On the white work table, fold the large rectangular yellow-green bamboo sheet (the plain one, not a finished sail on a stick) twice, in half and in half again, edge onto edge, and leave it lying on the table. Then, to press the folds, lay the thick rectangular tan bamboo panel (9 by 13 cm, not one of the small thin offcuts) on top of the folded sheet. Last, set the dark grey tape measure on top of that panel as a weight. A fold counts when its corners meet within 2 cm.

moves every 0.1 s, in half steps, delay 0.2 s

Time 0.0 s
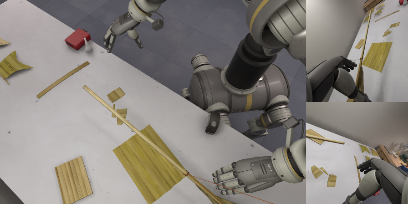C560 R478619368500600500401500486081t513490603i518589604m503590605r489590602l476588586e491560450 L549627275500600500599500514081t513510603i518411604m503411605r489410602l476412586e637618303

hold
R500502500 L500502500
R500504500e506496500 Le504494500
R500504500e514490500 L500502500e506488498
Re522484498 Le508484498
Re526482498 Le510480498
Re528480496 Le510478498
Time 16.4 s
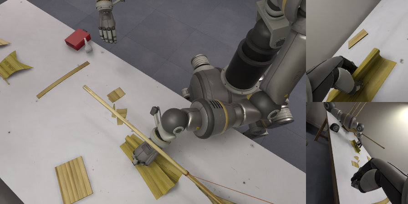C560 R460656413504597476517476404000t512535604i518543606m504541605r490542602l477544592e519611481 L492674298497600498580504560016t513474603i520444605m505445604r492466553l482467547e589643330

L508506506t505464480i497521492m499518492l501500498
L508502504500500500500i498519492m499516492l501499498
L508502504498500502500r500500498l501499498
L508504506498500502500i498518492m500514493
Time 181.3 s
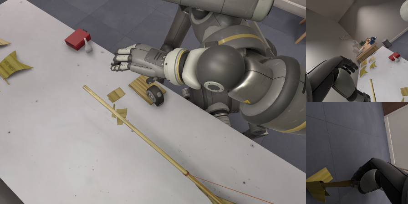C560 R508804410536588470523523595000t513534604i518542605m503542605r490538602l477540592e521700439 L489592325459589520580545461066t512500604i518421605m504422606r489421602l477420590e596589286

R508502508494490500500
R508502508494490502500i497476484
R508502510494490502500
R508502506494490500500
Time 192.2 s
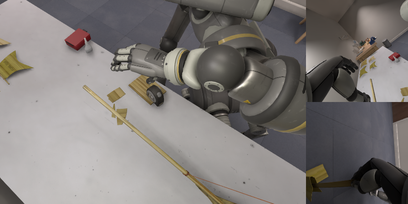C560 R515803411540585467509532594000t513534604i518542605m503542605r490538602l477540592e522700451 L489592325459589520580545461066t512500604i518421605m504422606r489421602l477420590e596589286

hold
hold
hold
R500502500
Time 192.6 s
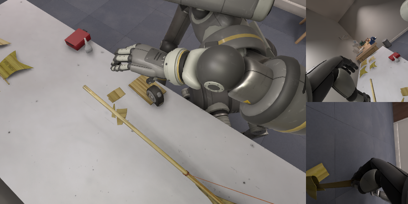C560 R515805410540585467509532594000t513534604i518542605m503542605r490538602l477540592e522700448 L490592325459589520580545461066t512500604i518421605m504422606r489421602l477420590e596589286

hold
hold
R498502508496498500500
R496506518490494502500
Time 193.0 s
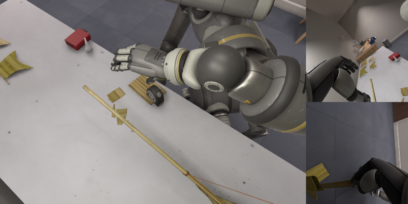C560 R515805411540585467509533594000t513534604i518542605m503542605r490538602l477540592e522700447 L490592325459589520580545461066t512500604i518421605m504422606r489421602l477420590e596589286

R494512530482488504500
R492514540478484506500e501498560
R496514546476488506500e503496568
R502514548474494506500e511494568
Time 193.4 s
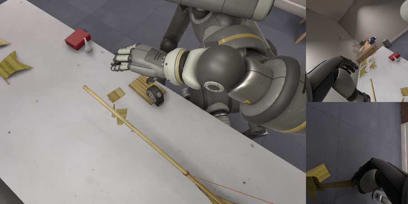C560 R513807418540582459499545589000t513534604i518542605m503542605r490538602l477540592e522700457 L489592325459589520580545461066t512500604i518421605m504422606r489421602l477420590e596589286

R506512548474498504500
R506512548474498504500
R508516548476500504500
R506518546476500504500
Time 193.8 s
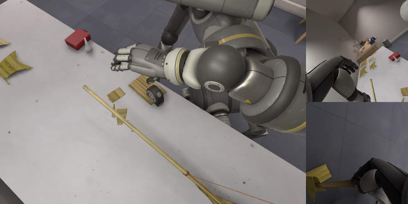C560 R514810426539575446496560580000t513534604i518542605m503542605r490538602l477540592e525699470 L490592325459589520580545461066t512500604i518421605m504422606r489421602l477420590e596589286

R506520546476500502500
R506520544476500502500
R506518536480500504500
R502512526486500504500
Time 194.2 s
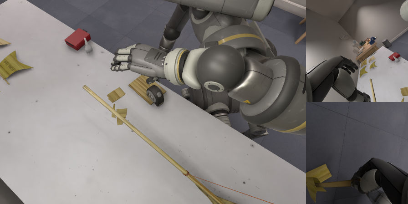C560 R516814436537565433494573568000t513534604i518542605m503542605r490538602l477540592e529698475 L489592325459589520580545461066t512500604i518421605m504422606r489421602l477420590e596589286

R502506512
hold
hold
R500500500
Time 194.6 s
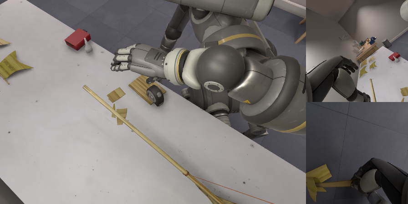C560 R516815439536561430493577563000t513534604i518542605m503542605r490538602l477540592e530699475 L489592325459589520580545461066t512500604i518421605m504422606r489421602l477420590e596589286

R500502502498500500500
R502504510494498502500
R504508520490498504500
R506510530484498506500
R512512534482496510500
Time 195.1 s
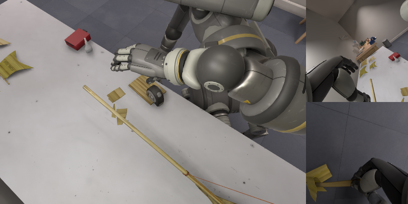C560 R517816441536559427491580560000t513534604i518542605m503542605r490538602l477540592e531699475 L490592325459589520580545461066t512500604i518421605m504422606r489421602l477420590e596589286

R520510538482496514500
R524506534484496516500
R522502530486498514500
R516498522488500510500
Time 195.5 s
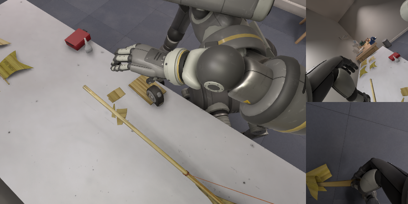C560 R520818448533552421484585550000t513534604i518542605m503542605r490538602l477540592e535700473 L489592325459589520580545461066t512500604i518421605m504422606r489421602l477420590e596589286

R508498512
R502500504498500502500
R500500500
hold
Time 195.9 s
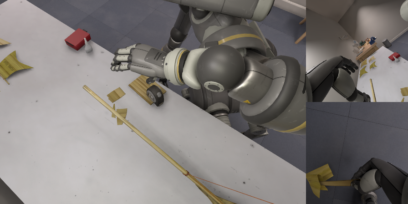C560 R522817452530549418478587544000t513534604i518542605m503541605r490538602l477540592e537701473 L489592325459589520580545461066t512500604i518421605m504422606r489421602l477420590e596589286

hold
hold
hold
hold
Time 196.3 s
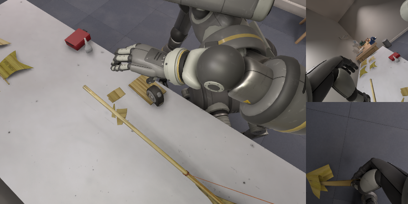C560 R523817452530549418478587544000t513534604i518542605m503541605r490538602l477540592e537700473 L489592325459589520580545461066t512500604i518421605m504422606r489421602l477420590e596589286

R504494500492500500500
R510486502484502502500
R516474502476506502500
R516460502468508504500
R514448502466508504500
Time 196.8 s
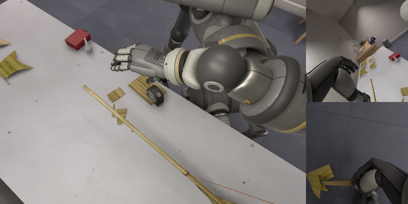C560 R525814452527540413478591535000t513534604i518542605m503541605r490538602l477540592e539700474 L489592325459589520580545461066t512500604i518421605m504422606r489421602l477420590e596589286

R512440504464506502500
R512436502464506500500
R510438500466506500500e526482540
R508450500474504500500e518486532
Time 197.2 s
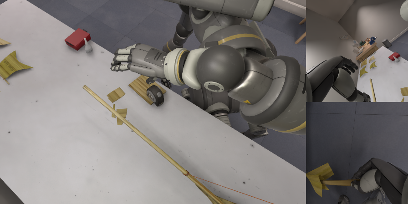C560 R527801452522517404477597512000t513534604i518542605m503541605r490538602l477540592e548697483 L489592325459589520580545461066t512500604i518421605m504422606r489421602l477420590e596589286

R504466500484502500500e512490516
R502482500492500500500e506496506
hold
hold
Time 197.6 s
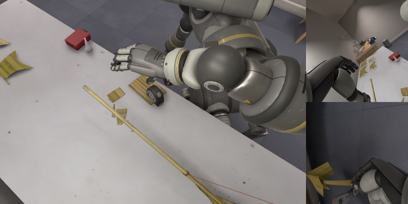C560 R528793452520504402477597499000t513534604i518542605m503541605r490538602l477540592e551695488 L490592325459589520580545461066t512500604i518421605m504422606r489421602l477420590e596589286

hold
hold
hold
hold
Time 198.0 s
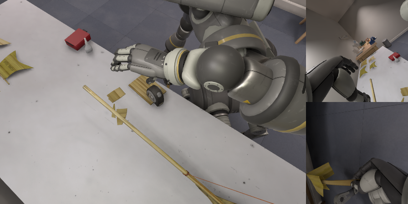C560 R528793452520503402477597499000t513534604i518542605m503541605r490538602l477540592e551695488 L490592325459589520580545461066t512500604i518421605m504422606r489421602l477420590e596589286

hold
hold
hold
R496488500500498500500
R490474500498496500500
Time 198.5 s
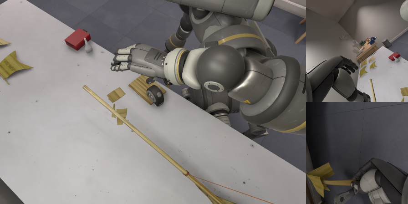C560 R528793452521503402477597499000t513534604i518542605m503541605r490538602l477540592e551695488 L489592325459589520580545461066t512500604i518421605m504422606r489421602l477420590e596589286

R480452502498492500500
R472434500500488500500
R470422500500484500500
R470420500498484498500
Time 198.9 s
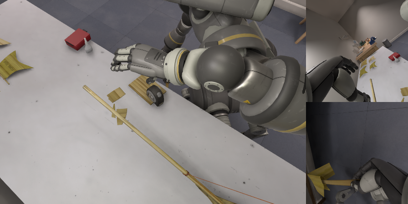C560 R524783452526503404477597497000t513534604i518542605m503541605r490538602l477540592e554688498 L489592325459589520580545461066t512500604i518421605m504422606r489421602l477420590e596589286

R468418500498484498500
R466418500498484500500e475450554
R466418500498486500500e470450548
R466418500498486500500e470452542
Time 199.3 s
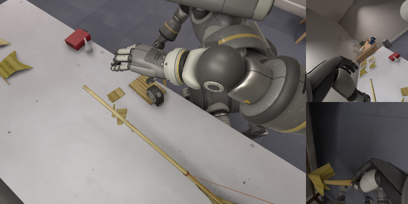C560 R518765452538503408479598494000t513534604i518542605m503541605r490538602l477540592e550677512 L490592325459589520580545461066t512500604i518421605m504422606r489421602l477420590e596589286

R468418500498484500500e470454536
R468420500498484500500e468454532
R466418500498484500500
R468418500498484498500
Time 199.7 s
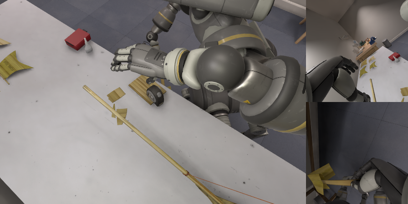C560 R510745452550502413480597491000t513534604i518542605m503541605r490538602l477540592e543667520 L489592325459589520580545461066t512500604i518421605m504422606r489421602l477420590e596589286

R468420500498486498500
R468420500498486500500
R468422500498484500500
R470428500498486500500
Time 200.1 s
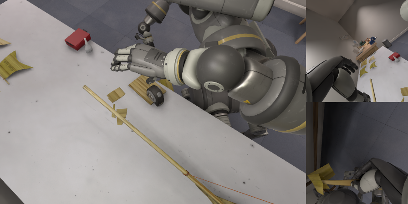C560 R504729453558501419481598488000t513534604i518542605m503541605r490538602l477540592e537657525 L489592325459589520580545461066t512500604i518421605m504422606r489421602l477420590e596589286

R478446500498490500500
R488466500498494498500
R494484500
R496494500500498500500
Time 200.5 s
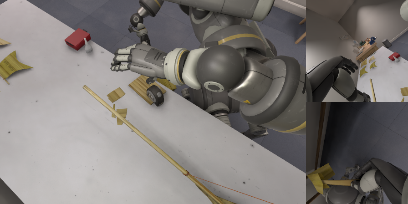C560 R500717453565500424483597486000t513534604i518542605m503541605r490538602l477540592e533653527 L490592325459589520580545461066t512500604i518421605m504422606r489421602l477420590e596589286

hold
hold
Ri497476485m501486491
hold
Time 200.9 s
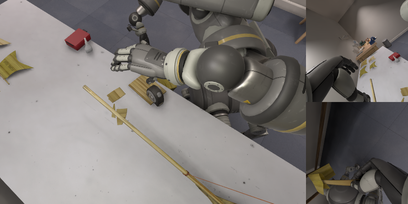C560 R499716453565501424483598486000t513534604i518542605m503541605r490538602l477540592e533653527 L489592325459589520580545461066t512500604i518421605m504422606r489421602l477420590e596589286

R500496500 L502496500e496508492
R498484500e508492498 L504482500e486516478
R496468500500500502500e514486496 L506466500500500502500e478514468
R498454500498500504500e518478496 L508452502e474502468
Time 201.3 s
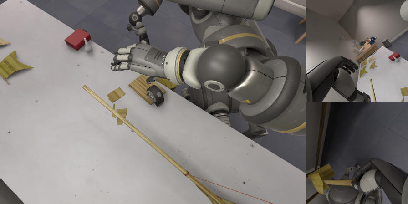C560 R499713453565501424482597486000t514534604i518543605m504541605r490538602l477540592e534652527 L490589325459589520580546461066t512500604i518421605m504422606r489421602l477420590e595591284

R498444500e518470498 L506442502498500502500e470492472
R498448500e516472496 L502446500e472486478
R500456500500500500500e516476494 L502456500e480482484
R500460500e516478492 L502460500e486478488
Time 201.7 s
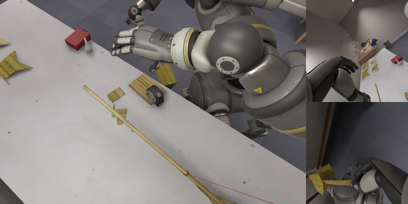C560 R498702453565501424481597485000t514534604i518543605m504541605r490538602l477540592e537646526 L491577325458589520579546461066t512500604i518421605m504422606r489421602l477420590e589589278

R500462500e514478490 L502462500e490474490
R502462498e516478490 L498462500e496466494
R502462500e516480488 L498462500e502458498
R502464502e516482486 L496464500e508448502
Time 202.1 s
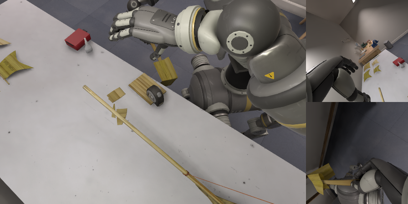C560 R498694453565502424480597485000t514534604i518543605m504541605r490538602l477540592e540641524 L492569325458589520579546460066t512500604i518421605m504422606r489421602l477420590e586583276

R504468500500500498500e516484484 L494470500e512442504
R506480500502500496500e516488478 L490482498502500498500e512444504
R504496500502500496500e510500482 L488498498502500496500e502470502
R502504500e504506492 L492508498
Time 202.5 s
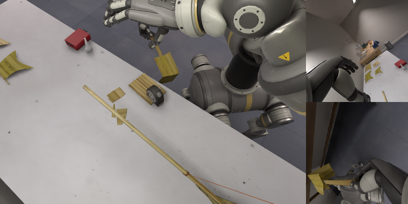C560 R499687453565501424482597486000t514534604i518543605m504541605r490538602l477540592e544637520 L491562325459589520580546461066t512500604i518421605m504422606r489421602l477420590e589571276

hold
hold
R502492500
hold
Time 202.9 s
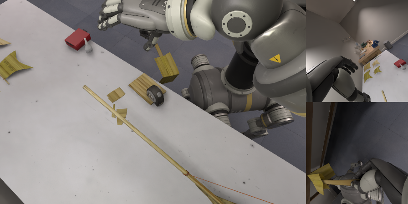C560 R500688453565501424483598486000t514534604i518543605m504541605r490538602l477540592e544638519 L490563325460589520580545461066t512500604i518421605m504422606r489421602l477420590e588571276

hold
hold
hold
hold
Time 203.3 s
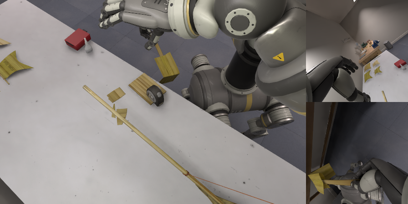C560 R500688453565501424483598486000t514534604i518543605m504541605r490538602l477540592e544638519 L489564325460589520580545461066t512500604i518421605m504422606r489421602l477420590e588571276

hold
R496488498496498502500
R494472494492498506500
R490450490488496512500 L500498500
R488432486486494514500
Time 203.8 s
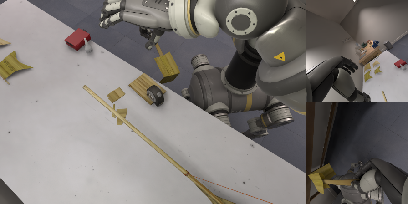C560 R499686453566500425482597484000t514534604i518543605m504541605r490538602l477540592e544637520 L489563325460589520580545461066t512500604i518421605m504422606r489421602l477420590e588571276

R488422480488492512500
R490418474492490506500
R490416472498490502500
R492418470500490500500
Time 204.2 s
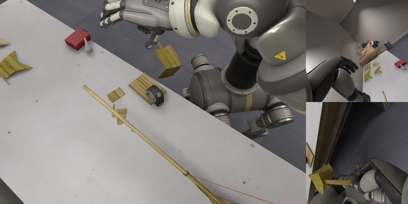C560 R497671449569500428474593475000t514534604i518543605m504541605r490538602l477540592e542634521 L490563325460589520580545461066t512500604i518421605m504422606r489421602l477420590e588570276

R494420468500490500500
R494422464500490498500
R492428456500490498500
R491438446498490500500
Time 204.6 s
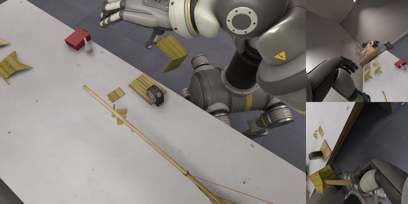C560 R495653442575500434476593473000t514534604i518543605m504541605r490538602l477540592e535632520 L489563325460589520580545461066t512500604i518421605m504422606r489421602l477420590e588570276

R493450438500492500500
R493460432500494500500
R493468428500494500500
R493474426500494500500
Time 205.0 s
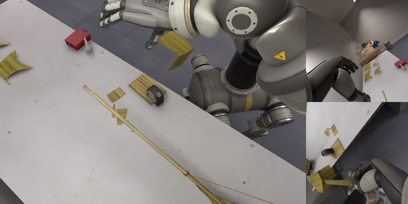C560 R494640430579500439478593472000t514534604i518543605m504541605r490538602l477540592e524635512 L489563325460589520580545461066t512500604i518421605m504422606r489421602l477420590e588570276

R495476426500494502500
R495476426502496502500
R497480424
R497488422502500500500
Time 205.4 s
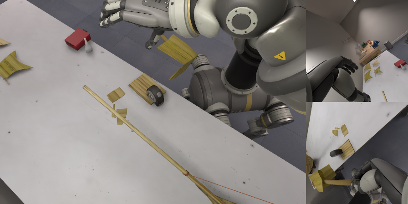C560 R493634412582501443478593471000t514534604i518543605m504541605r490538602l477540592e513638499 L489563325460589520580545461066t512500604i518421605m504422606r489421602l477420590e588570276

R499494424504504500500
R503500424504506502500
R505506424504508502500
R505510426508508502500
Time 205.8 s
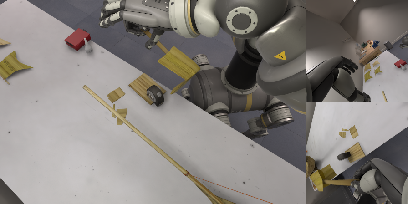C560 R492632397581503442478594474000t514534604i518543605m504541605r490538602l477540592e505640487 L489563325460589520580545461066t512500604i518421605m504422606r489421602l477420590e588570276

R503520438514508504500
R504528452518508506500
R502530474518504506500
R500524492516502504500
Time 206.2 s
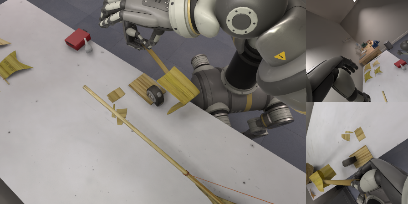C560 R493636382578510438474595483000t514534604i518543605m504541605r490538602l477540592e501640477 L489563325460589520580545461066t512500604i518421605m504422606r489421602l477420590e588570276

R500514500510502502500t502533480m501487492
R502504502504500502500
hold
hold
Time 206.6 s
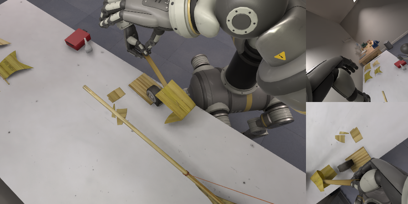C560 R493641380576518438472596493000t513534604i518543605m503541605r490538602l477540592e500639475 L489563325460589520580545461066t512500604i518421605m504422606r489421602l477420590e588570276

hold
hold
hold
hold
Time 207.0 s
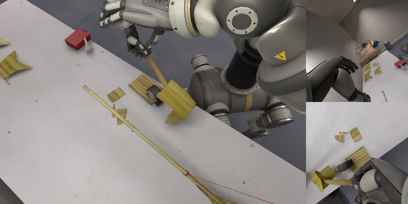C560 R493640380577518438471596493000t513534604i518543605m503541605r490538602l477540592e500639475 L489563325460589520580545461066t512500604i518421605m504422606r489421602l477420590e588570276

hold
hold
hold
hold
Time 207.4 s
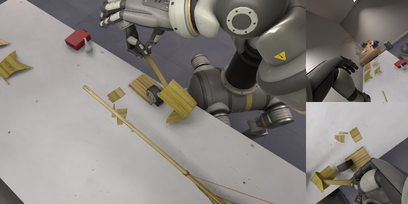C560 R493640380577518438471596493000t513534604i518543605m503541605r490538602l477540592e500639475 L489563325460589520580545461066t512500604i518421605m504422606r489421602l477420590e588570276

hold
hold
hold
hold
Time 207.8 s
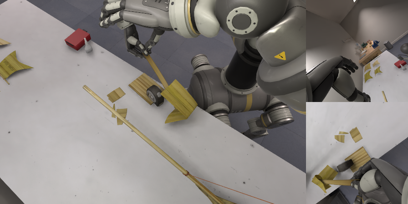C560 R493640380577518438471596493000t513534604i518543605m503541605r490538602l477540592e500639476 L489563325460589520580545461066t512500604i518421605m504422606r489421602l477420590e588570276

hold
hold
hold
hold
